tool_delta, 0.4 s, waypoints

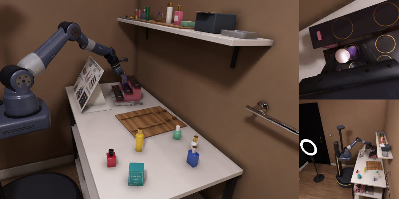R -155 481 1454, 47 87 14, 29 0 -96, 60. Base. Camera 605, 3 40 92, 100 -7 0

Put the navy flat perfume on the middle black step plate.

R515500439500500500500 B500500500
